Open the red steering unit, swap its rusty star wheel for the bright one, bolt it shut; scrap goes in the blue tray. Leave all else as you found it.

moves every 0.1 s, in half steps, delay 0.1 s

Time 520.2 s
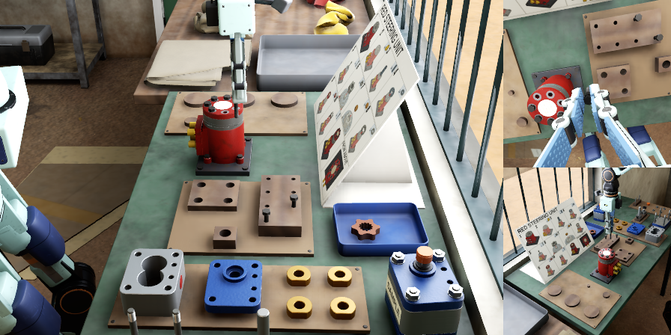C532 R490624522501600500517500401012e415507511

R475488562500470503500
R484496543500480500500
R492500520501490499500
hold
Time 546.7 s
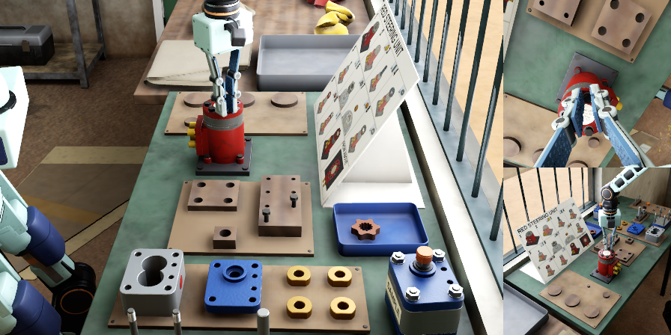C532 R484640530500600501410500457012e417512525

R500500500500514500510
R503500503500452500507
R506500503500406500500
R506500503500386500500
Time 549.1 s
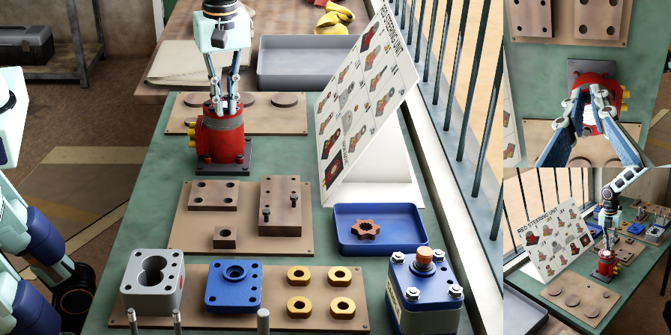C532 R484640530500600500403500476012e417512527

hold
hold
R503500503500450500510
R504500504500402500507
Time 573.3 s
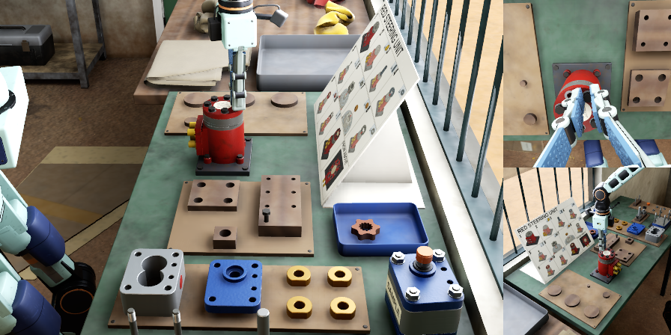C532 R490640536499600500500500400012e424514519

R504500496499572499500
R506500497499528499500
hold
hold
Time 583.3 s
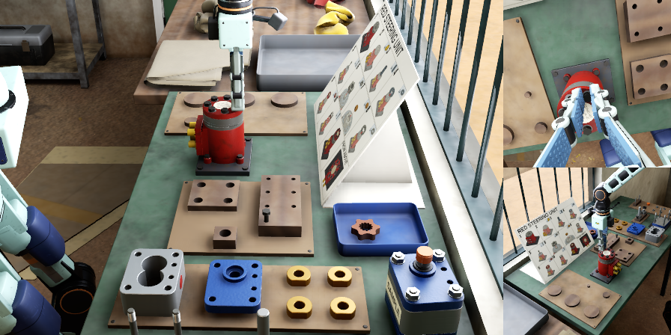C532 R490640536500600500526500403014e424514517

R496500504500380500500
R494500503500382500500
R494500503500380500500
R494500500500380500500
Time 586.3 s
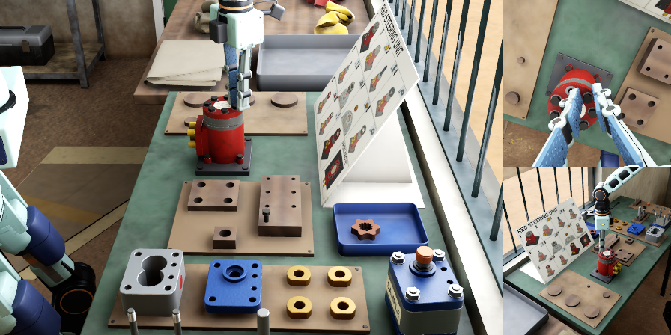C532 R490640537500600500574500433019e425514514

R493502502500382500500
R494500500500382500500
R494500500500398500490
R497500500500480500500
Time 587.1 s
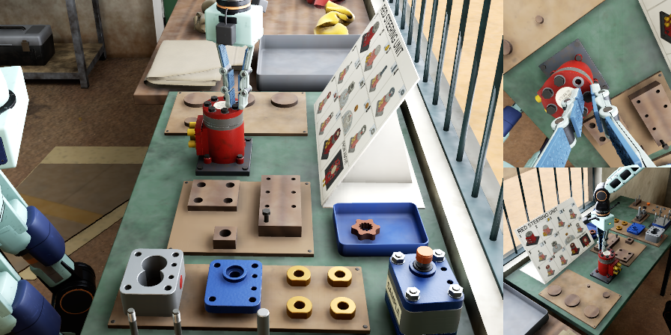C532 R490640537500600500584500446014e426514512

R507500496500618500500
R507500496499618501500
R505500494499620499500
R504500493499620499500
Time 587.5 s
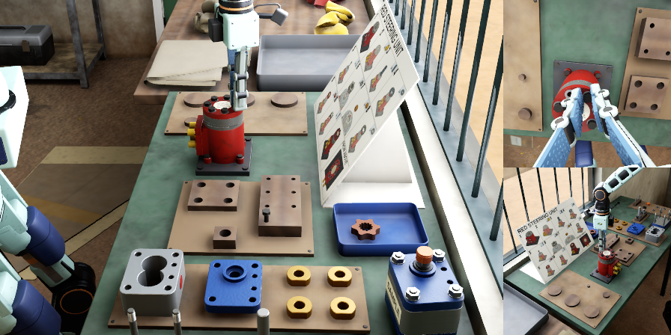C532 R491640536500600500499500400013e424514518

R501500493499612499500
R501500496500568500492
R501500499500524500500
hold
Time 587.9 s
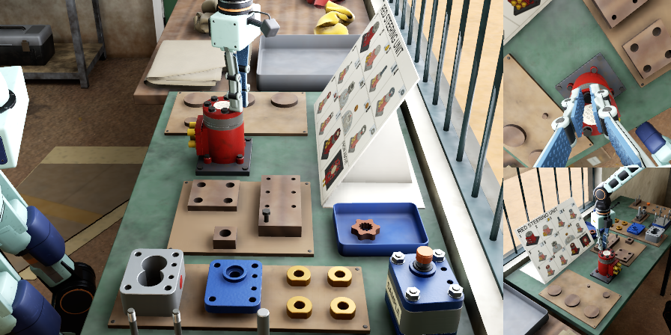C532 R491640535500600501459500409012e423514522

hold
hold
hold
R501500501500460500510
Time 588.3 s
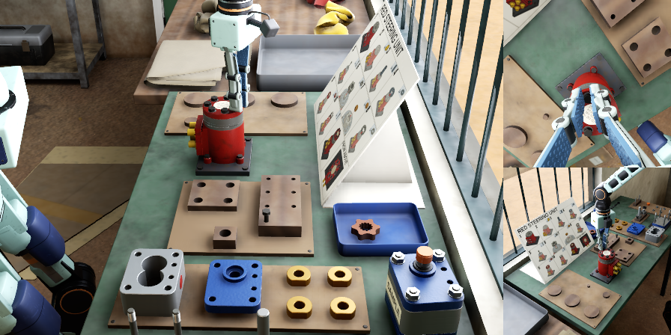C532 R491640535500600501459500409012e423514522

R502500504499420499507
R500500506499404499500
R499498507500404500500
R500498506500406500500
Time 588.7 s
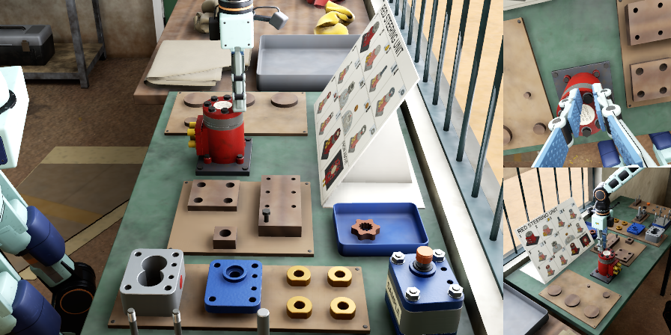C532 R491640536500600500523500403019e424514517

R499500504500410500488
R499500501500442500500
R499500499
hold
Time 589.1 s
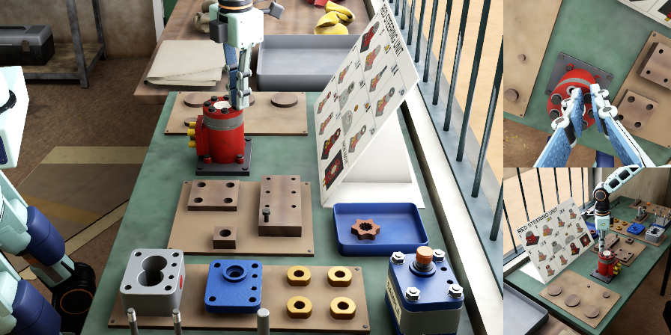C532 R490640537500600500562500422012e425514514

R500500497500508500500
R501500496500536500500
R503500494500566500500
R501500493500580500500
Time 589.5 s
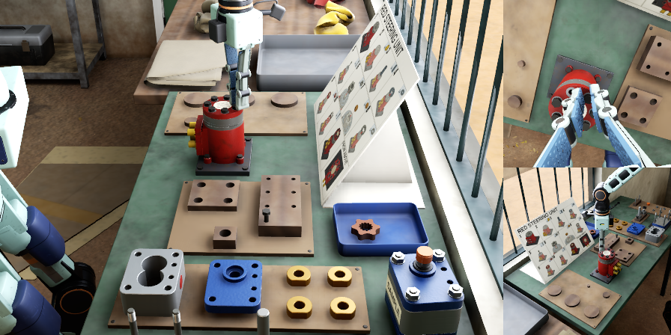C532 R491640536500600500540500408012e425514516

R501500493500576500500
R501500496499548501500
hold
R500500500500504500500
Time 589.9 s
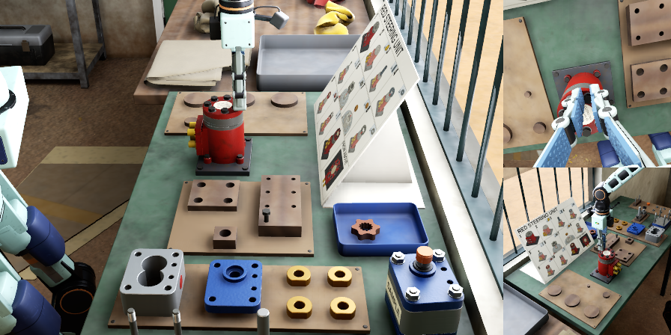C532 R491640536500600500506500400012e424514518

hold
R500500500500500500510
R500500500500496500507
R500500500500492500493
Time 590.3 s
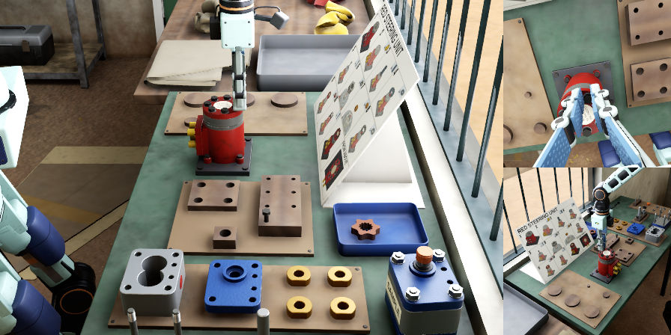C532 R491640536500600500507500400019e424514518

R500500500500494500485
hold
hold
R499500499500506500500
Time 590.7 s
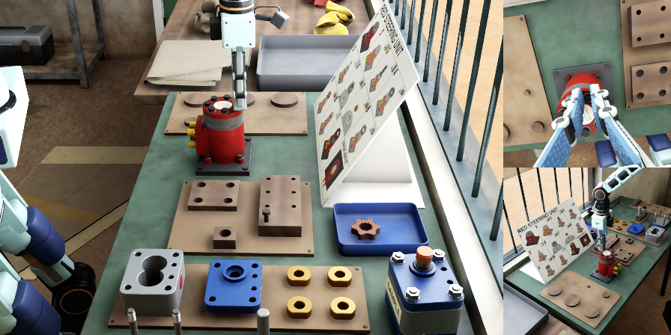C532 R491640536500600500509500400012e424514518

R500500497500530500500
R498500496500556500500
R498500496500570500500
R498500496500570500500
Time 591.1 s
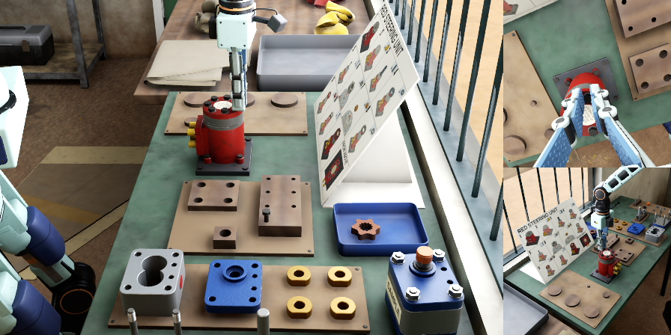C532 R491640535500600501475501403013e423514520

R500500497500546500500
hold
hold
R500500500499500501510
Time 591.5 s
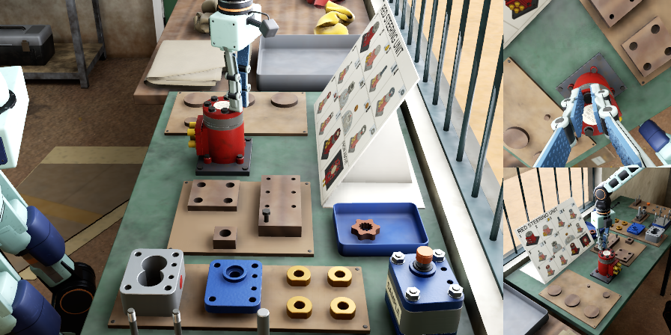C532 R491640535500600501457501410013e423514521

hold
hold
R500500500
R500498500
R500486500
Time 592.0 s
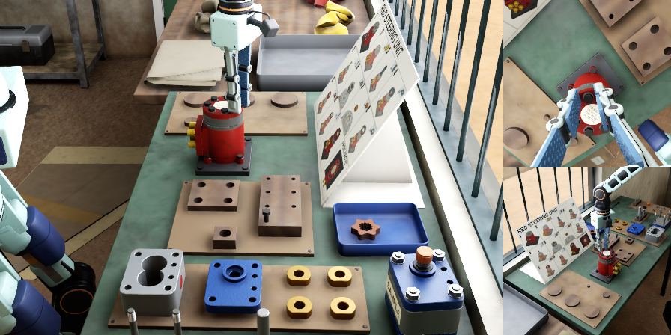C532 R491640535499600500457500410023e423514522

R501472496
R504472482
R507484463
R512502440500498500500
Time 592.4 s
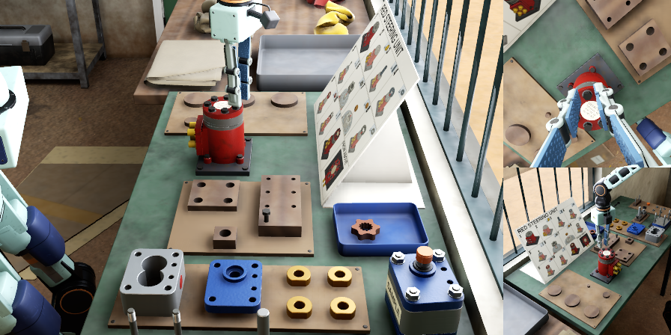C532 R491635532500600500457500410023e421512519

R518514420
R523528400500498500500
R527538390500496500500
R526544385500496500500
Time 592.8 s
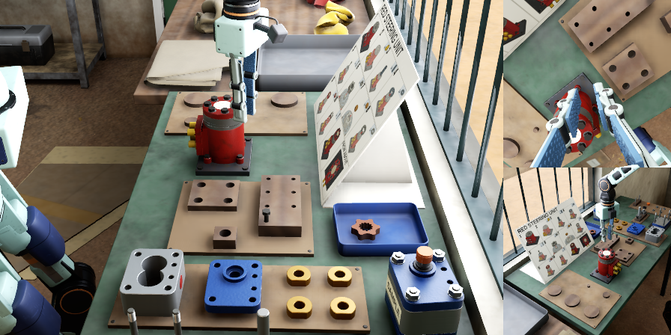C532 R496640510499600500459500409023e427515512

R525544383
R525542383500496497500
R525540389
R521536405499498499500
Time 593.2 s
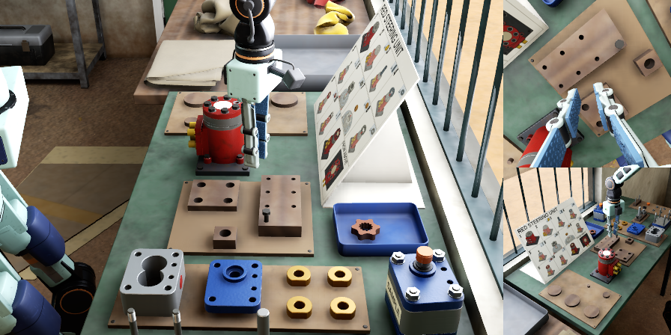C532 R501648488500600501461501408023e436522500

R515532426499498499500
R510532452499498499500
R506532473
R504534490
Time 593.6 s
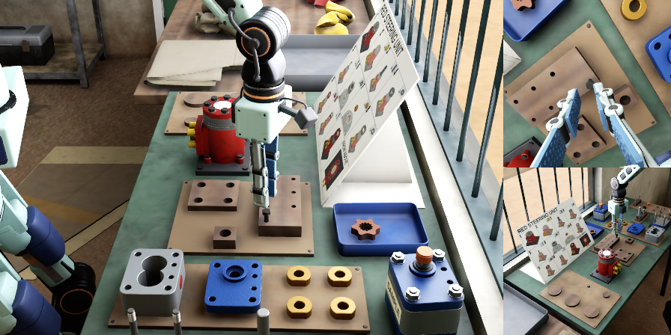C532 R504657473500600500462500407023e441527494

R503530497
R500516500
hold
hold
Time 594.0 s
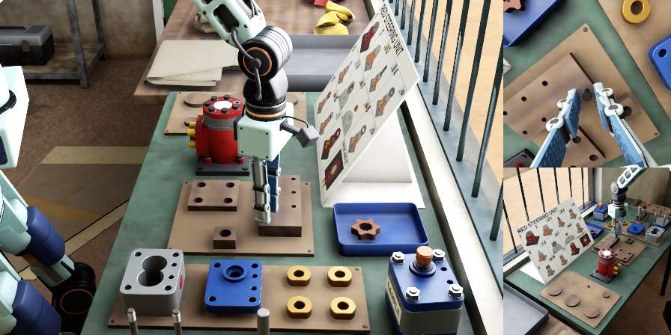C532 R504661473500600500462500407023e443530493

R500500503500500500484
R499500504
hold
hold
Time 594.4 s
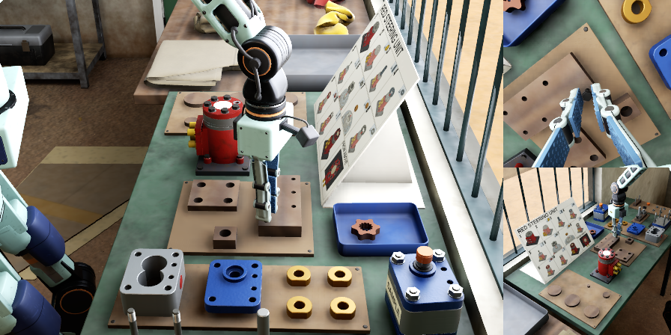C532 R504661473500600500462500407012e443529493

hold
R500496500
R499482501e493492510
R499464501
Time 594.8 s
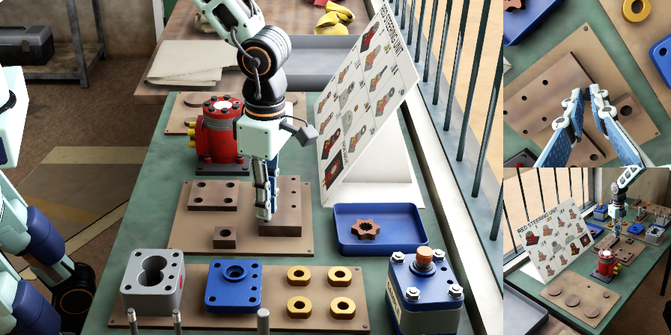C532 R504659473500600500462500407012e442529494

R499450501
R500444503
R496444513501502501500
R494446527500506500500
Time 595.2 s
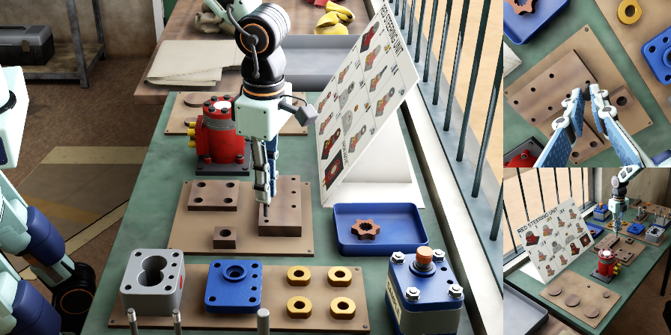C532 R504649474500600500462500408012e437523496

R489452553499514501500
R482456580499522501500
R477456603499526501500
R474452615501530501500
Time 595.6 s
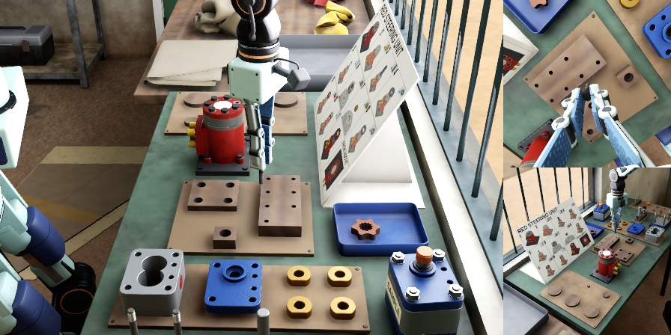C532 R500637491501600500448500414012e429516506

R474450621501532501500
R474450624500532503500
R472452625500532503500
R474458624501534501500
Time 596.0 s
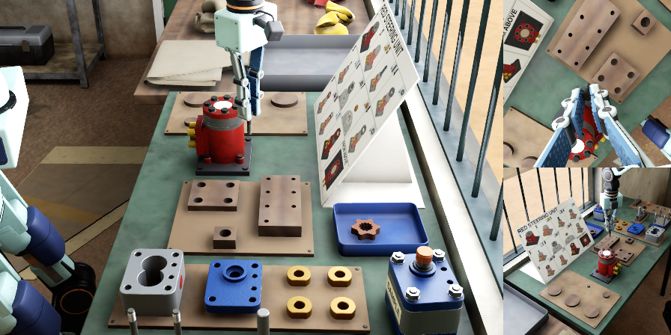C532 R494626518500600499429500429012e418510517

R476474612501530501500
R480488600501526501500
R485498571500520500500
R490500548501514499500
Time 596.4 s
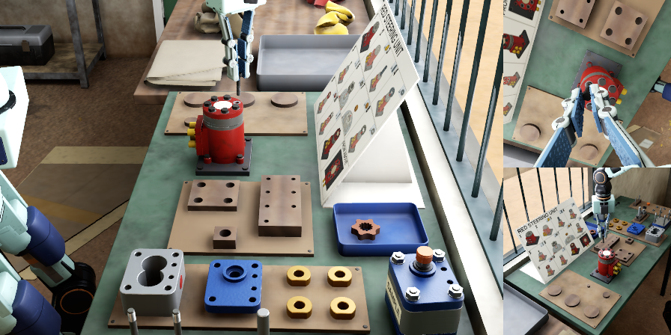C532 R490622539500600499417500445012e414510524

R495500523
hold
R500500500501500501500
hold
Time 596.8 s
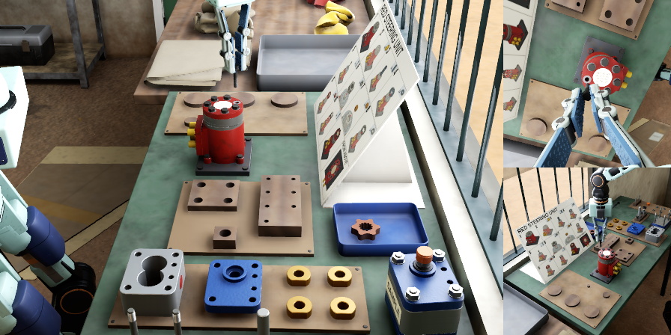C532 R489622542500600500415500447012e414510525

hold
R501514501
R501528501
R501532501
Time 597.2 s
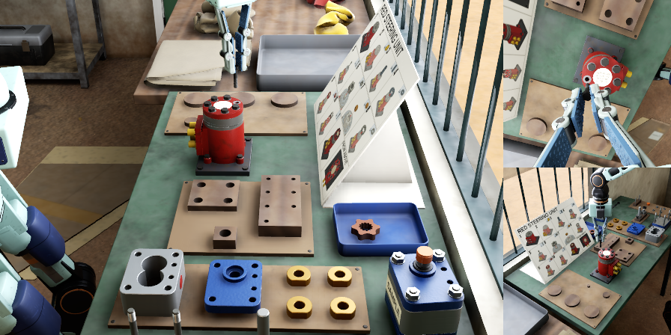C532 R489625542500600500415500447012e415511526

R501528501
R500524500
R500522500
R501512499
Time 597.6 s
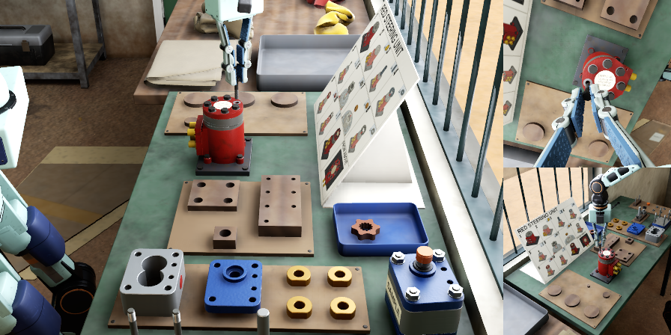C532 R490631543500600500415500447012e417512527

hold
hold
R500494500
R499482499
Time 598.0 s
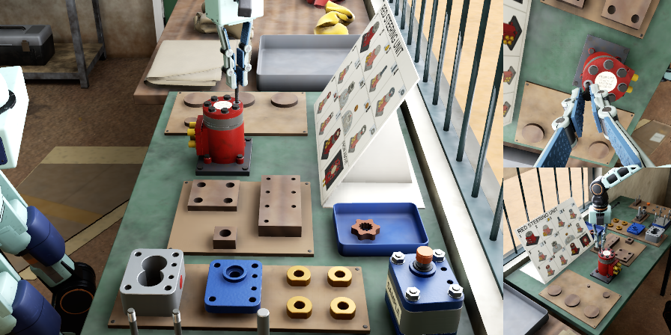C532 R490631543500600500415500447012e417512527

R499468499
R500462500
R500468500
R500476500
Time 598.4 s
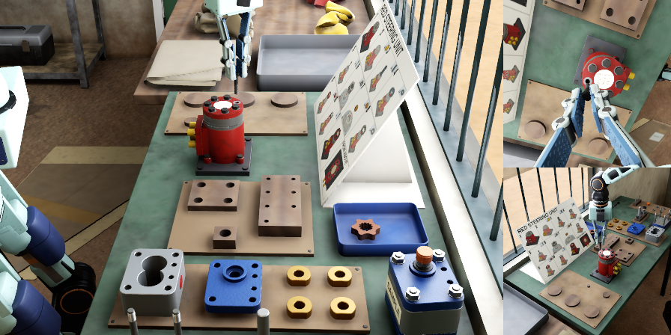C532 R490624543500600500415500447012e414510525

R500488500
hold
hold
hold
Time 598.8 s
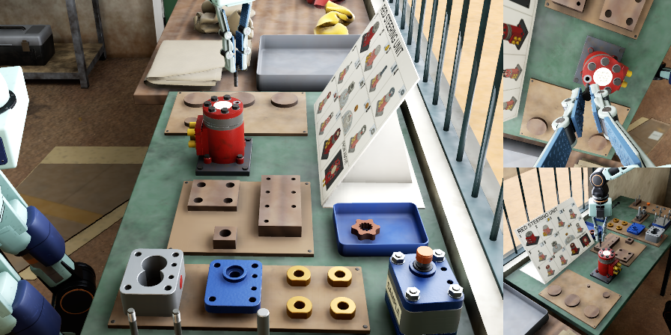C532 R490622543500600500415500447012e414510525

hold
R501514501
R501528501
R500534500
R500530500
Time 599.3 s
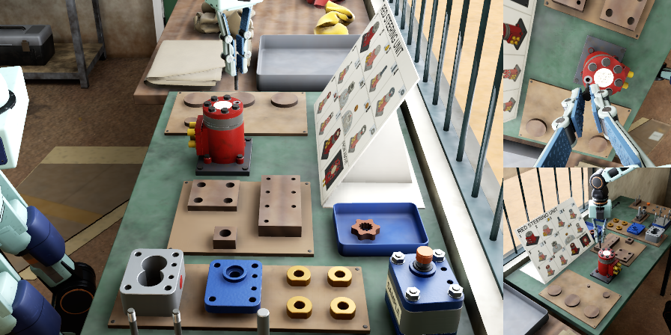C532 R490627543500600500415500447012e416511526

R500526500
R500522500
R500512500
R499504499
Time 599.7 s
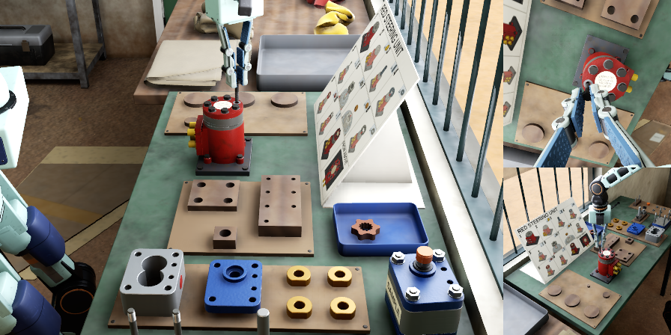C532 R490631543500600500415500447012e417512527

hold
hold
R500494500
R500482500
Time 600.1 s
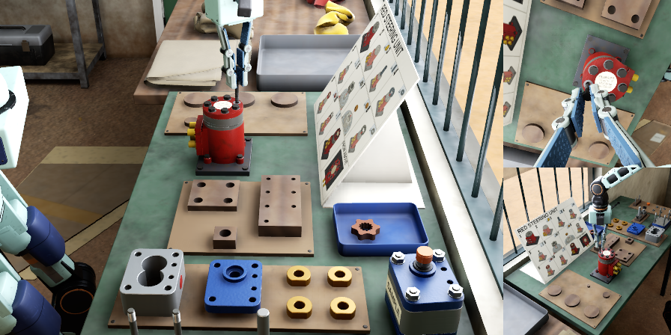C532 R490631543500600500415500447012e417512527

R500468500
R499462499
R500468500
R501476501
